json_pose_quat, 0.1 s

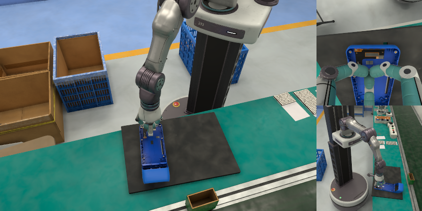R 509 -36 781, 5 -1 -100, -7 100 -1, 3, tips 0 -9 110, 7 4 109, -7 4 111. Camera 930 231 1486, -57 -32 -76, -49 87 0
{"arm": {"position": [0.509, -0.036, 0.781], "rotation": [0.027, -0.037, 0.999, -0.004], "gripper": 0.003, "thumb": [0.000, -0.009, 0.110], "index": [0.007, 0.004, 0.109], "middle": [-0.007, 0.004, 0.111]}}

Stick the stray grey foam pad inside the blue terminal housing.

{"arm": {"rotation": [0.028, -0.036, 0.999, -0.006], "gripper": 0.000, "thumb": [0.000, -0.006, 0.108], "index": [0.003, 0.001, 0.107], "middle": [-0.004, 0.002, 0.108]}}
